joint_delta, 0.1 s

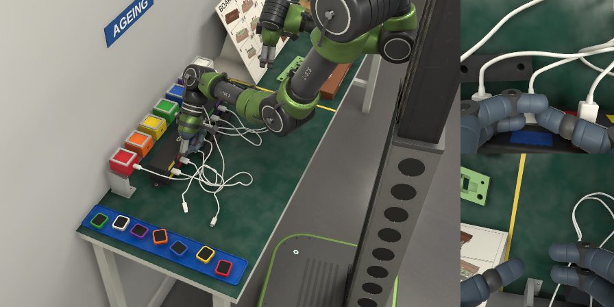R joints 1 -24 123 -39 -88 -100, 334 -290 158, 8 1 -100, -15 99 0, 22, tips 0 -20 130, 12 19 131, -12 19 131. L joints -33 15 63 -34 -94 -65, 477 30 36, -1 -4 -100, 19 98 -4, 0, tips 0 7 126, 12 0 126, -12 -17 131. Torso joints 827. Base. Camera 37 1174 1292, 19 -67 -72, -96 -27 0

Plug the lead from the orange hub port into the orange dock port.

R501503497501500498499t500500500i500500500m500500500 L503512486504499510501t500484489i500505497m500519490 B500500500
